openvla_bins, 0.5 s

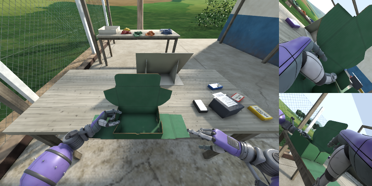R 255 209 421, -61 24 75, -60 -76 -24, 72, tips 15 -12 123, 16 106 124, 6 44 74, -10 40 66. L -113 135 502, 100 2 3, 1 76 -65, 24, tips 23 -22 124, 17 -78 126, 6 -44 73, -10 -41 65. Base. Head 0 43. Camera 1291, 0 -73 -68

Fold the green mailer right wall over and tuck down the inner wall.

137 176 153 161 122 190 191 128 128 128 128 128 128 128 128 128 128 128 128 128 128 128 128 128 128 89 128 128 128 128 128 128 128 128 128 128 128 128 128 128 128 128 128
